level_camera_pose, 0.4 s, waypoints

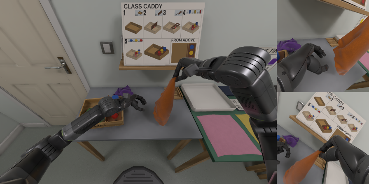R 172 255 357, -15 93 35, -16 -37 92, 0, tips 14 38 125, 25 48 125, 7 50 126, -10 43 56, -22 42 50. L 30 464 355, 75 65 -7, -10 1 -100, 34, tips 15 -22 124, 24 -71 125, 6 -72 126, -10 -40 66, -21 -39 60. Base. Head 0 42. Camera 612, 0 70 72, 100 0 0
R543564339485593535484463592000t500500500i500500500m500500500r500500500l500500500 L508616339575565493490501400034t500500500i500500500m500500500r500500500l500500500 B500500500 E500500

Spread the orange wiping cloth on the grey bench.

Rt502514495i498495498m499494497 L508618339576564493491500400034i501500500l500500499
